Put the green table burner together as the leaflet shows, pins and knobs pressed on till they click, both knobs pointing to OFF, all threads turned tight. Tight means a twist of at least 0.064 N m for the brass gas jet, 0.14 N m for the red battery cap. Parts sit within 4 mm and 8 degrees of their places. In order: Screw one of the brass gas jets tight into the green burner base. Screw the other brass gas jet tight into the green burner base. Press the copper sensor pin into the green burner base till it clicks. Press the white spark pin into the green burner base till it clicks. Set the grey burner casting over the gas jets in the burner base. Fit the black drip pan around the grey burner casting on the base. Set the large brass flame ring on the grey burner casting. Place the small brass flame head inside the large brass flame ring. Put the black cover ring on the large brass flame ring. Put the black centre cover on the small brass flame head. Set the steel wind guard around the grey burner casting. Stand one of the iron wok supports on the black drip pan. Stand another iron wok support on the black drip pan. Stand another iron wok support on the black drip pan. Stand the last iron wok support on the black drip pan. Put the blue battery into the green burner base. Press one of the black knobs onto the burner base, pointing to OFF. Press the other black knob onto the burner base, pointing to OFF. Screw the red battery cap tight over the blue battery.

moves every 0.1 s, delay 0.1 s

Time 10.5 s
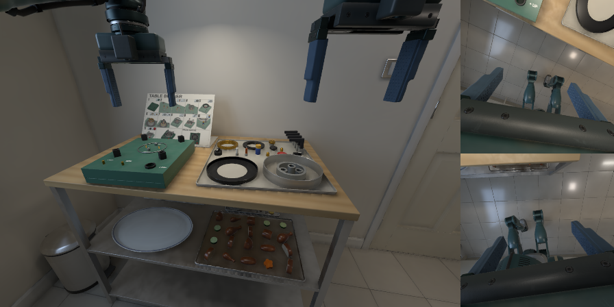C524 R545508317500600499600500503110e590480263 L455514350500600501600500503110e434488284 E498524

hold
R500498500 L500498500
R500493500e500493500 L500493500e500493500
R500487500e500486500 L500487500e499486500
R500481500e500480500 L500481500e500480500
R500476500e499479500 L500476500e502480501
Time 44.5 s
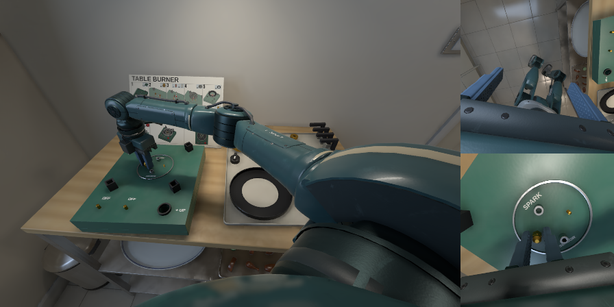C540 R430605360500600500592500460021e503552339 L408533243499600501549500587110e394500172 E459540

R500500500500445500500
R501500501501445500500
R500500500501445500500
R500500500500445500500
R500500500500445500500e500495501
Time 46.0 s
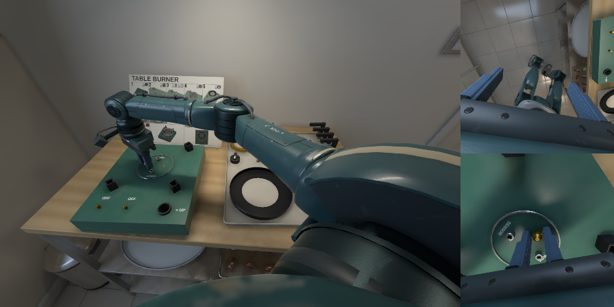C540 R431604360500600500414500551021e503548340 L408533243499600501549500587110e394500172 E459540

R500500500501445500500
R500500500501445500500
R500500500500449500500
R500500500500467500500
hold
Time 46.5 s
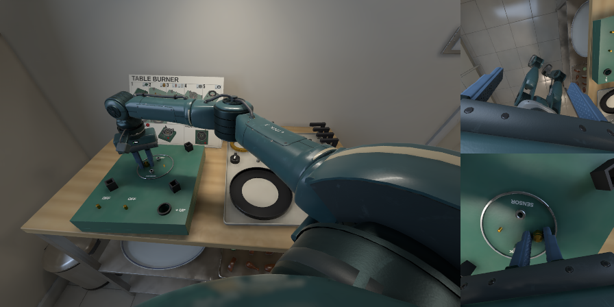C540 R431605360500600500410500456021e503548340 L408533243499600501549500587110e394500172 E459540

R500500500500498500500
R500500500500500500492
hold
hold
R501500501500501500493
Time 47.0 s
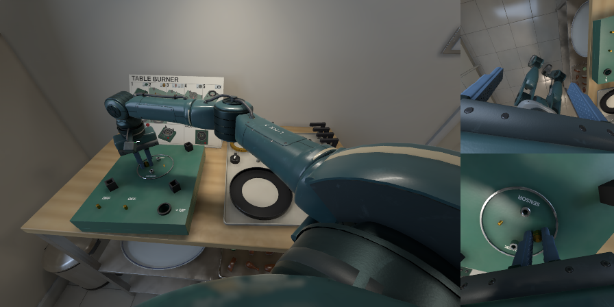C540 R430605360499600500416499446016e503548340 L408533243499600501549500587110e394500172 E459540

hold
hold
hold
hold
R501500500500522500500
R501500500500543500500e499498501
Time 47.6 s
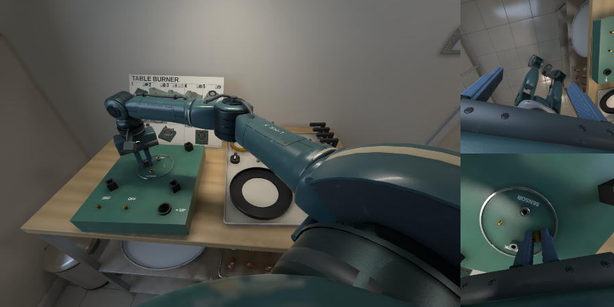C540 R430605360499600500415499447013e503548340 L408533243499600501549500587110e394500172 E459540

R501500500499553499500
R501500500499554500500
R501500501500554500500
R501500500499554500500
R501500500499554500500e500500500
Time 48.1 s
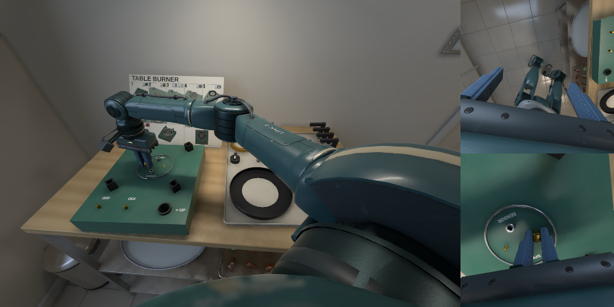C540 R430605360500600500405500532013e503548340 L408533243499600501549500587110e394500172 E459540

R501500500499554500500
R501500501500554500500
R501500501500554500500
R501500501499554500500e500499500
R501500501499554500500
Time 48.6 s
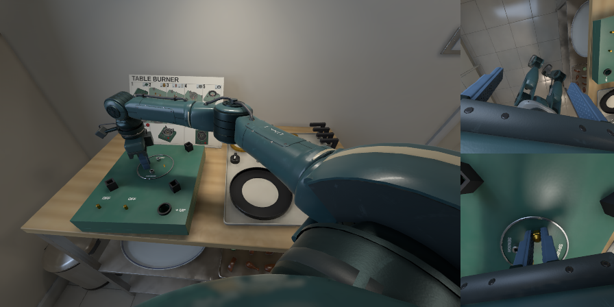C540 R430605360500600501475499597013e503549339 L408533243499600501549500587110e394500172 E459540

R501500501500554500500
R501500501500554500500
R501500501499554500500
R501500501499554500500e499501500
R501499501499554500500
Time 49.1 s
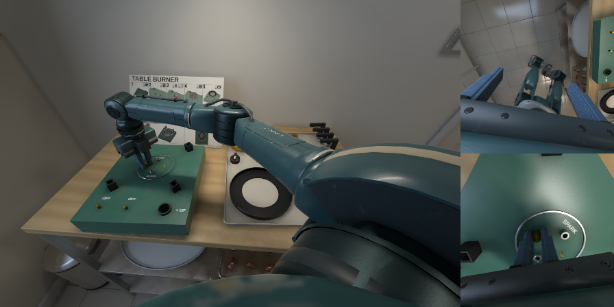C540 R430605360500600500566500575013e502550339 L408533243499600501549500587110e394500172 E459540

R501499501500554500500
R501499501500554500500
R501499501499554500500e500500500
R501499501499555500500
R501499501500552500500
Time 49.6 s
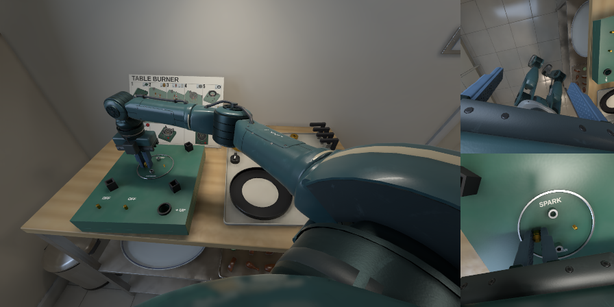C540 R430605360500600500600500496013e502551339 L408533243499600501549500587110e394500172 E459540

R501500500500533500500
R501500500500513500500
hold
hold
R501500500500500500510
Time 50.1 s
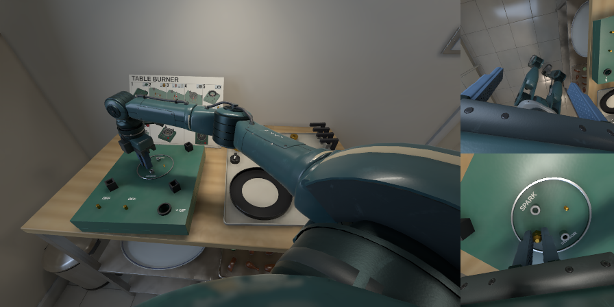C540 R430605360500600500581500441015e502552339 L408533243499600501549500587110e394500172 E459540

R501500500500500500509
hold
hold
R499498500
R499489500
R502478500500499500500
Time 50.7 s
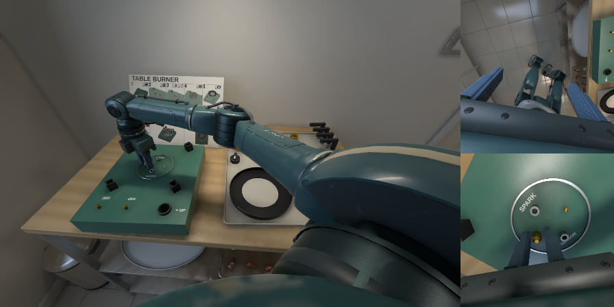C540 R431604360500600500581500441024e503552339 L408533243499600501549500587110e394500172 E459540

R513468503500494500500e512483510
R528465507500489500500
R545477512500483500500
R557493515500477500500
R563503517500474499500
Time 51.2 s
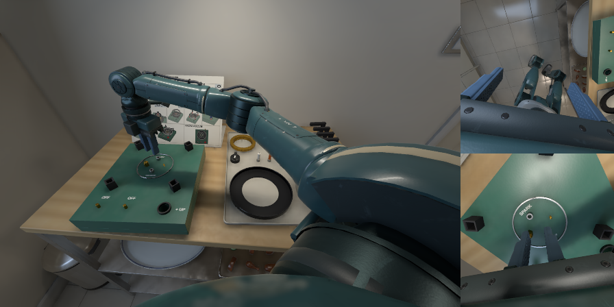C540 R441590363499600500589501454024e514545345 L408532243499600501549500587110e394499173 E459540

R564505517500474499500
R564505516500474499500e561501505
R564505516500474500500e559498501
R563505516500474500500e557498496
R563505516500474499500e553500492
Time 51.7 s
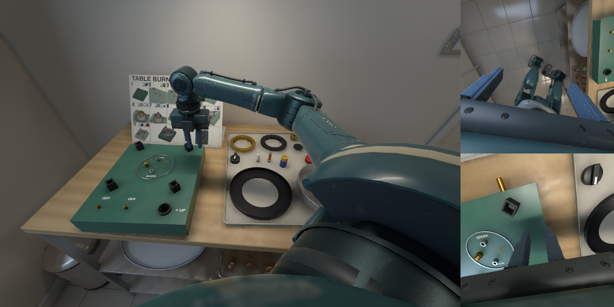C540 R475592371500600501600500500024e546547350 L408533243499600501549500587110e394500172 E459540

R563504517500474499500e552496488
R564505517500474499500
R564504517500474500500
R563504516500474500500
R563504516500474499500
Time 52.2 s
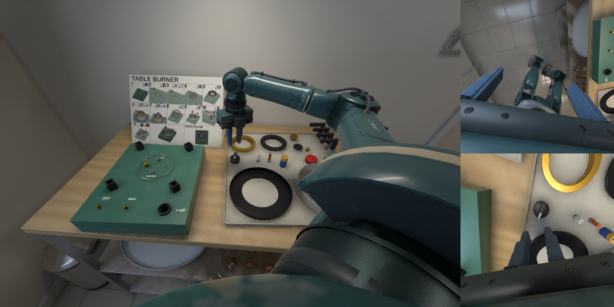C540 R506594379500600500591500542024e574546343 L408533243499600501549500587110e394500172 E459540

R563504517500474499500
R563504517500474500500
R563504516501474500500
R563504516501474500500
R563505517500474499503
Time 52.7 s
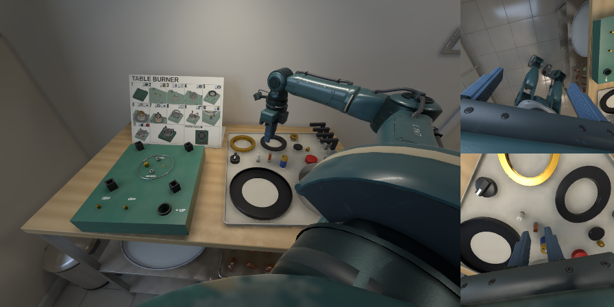C540 R543597389500600500558500581024e592542332 L408533243499600501549500587110e394500172 E459540

R563505517500474499500
R562505516501473500500
R560504515501474500500
R555504514501477499500
R539508511501484499500
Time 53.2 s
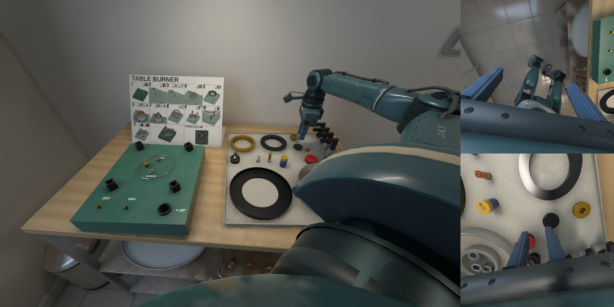C540 R576599397499600500515500599027e598539326 L408533243499600501549500587110e394500172 E459540

R522512506500490500500
R508509503500495500500
hold
hold
hold
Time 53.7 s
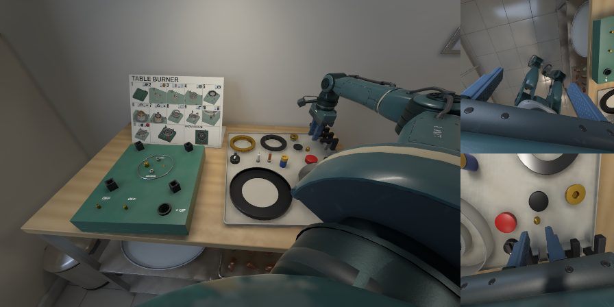C540 R588602400499600500498500600027e598540326 L408533243499600501549500587110e394500172 E459540

R500512500
R500524500500499499500
R499532500
R499532500
R499528500
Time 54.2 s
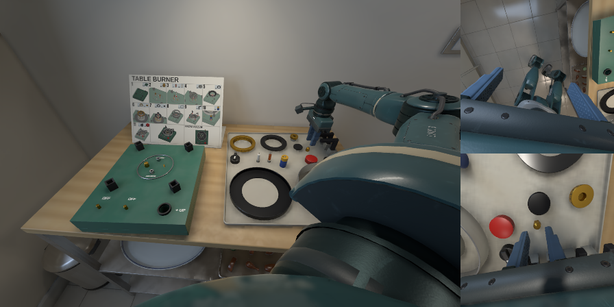C540 R588611400500600500497500600027e597541327 L408533243499600501549500587110e394500172 E459540

R500520500
R500510500
R500503500
hold
R500500500500500500492
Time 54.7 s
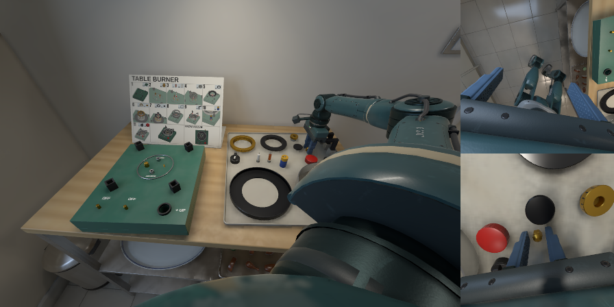C540 R588620400500600500497500600027e595543329 L408533243499600501549500587110e394500172 E459540

hold
R500500500500500500492
R500500500500500500492
R500500500500500500493
hold
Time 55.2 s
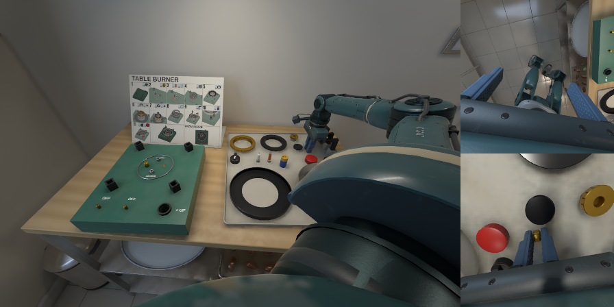C540 R588620400500600500497500600013e595543329 L408533243499600501549500587110e394500172 E459540

hold
R500500500500500500494
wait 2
R500489500
R497477500500498500500
R486467496500492500500
R473464492500485500500
R457473488500477500500
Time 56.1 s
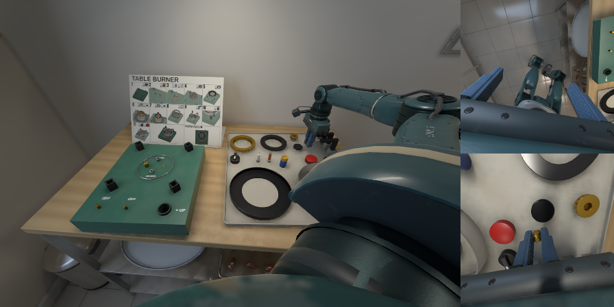C540 R585611400500600500492500600013e597541327 L408533243499600501549500587110e394500172 E459540

R445486484500471500500
R438495482500467500500
R437496482500467500500
R437496482500467500500
R437496481500467500500
